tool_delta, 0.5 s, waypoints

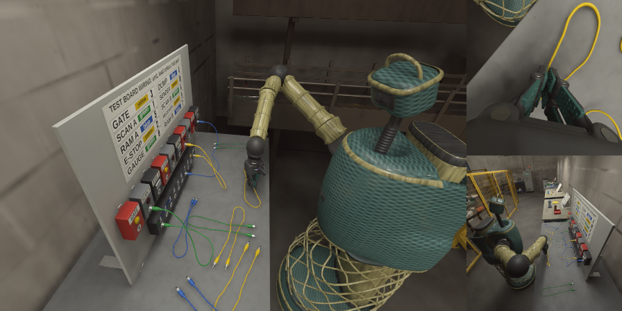R 116 797 864, 0 100 0, -91 0 -42, 3. Base. Camera 831, 1 58 81, 100 -2 0

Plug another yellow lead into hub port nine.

R460464431500499502497 B500500500
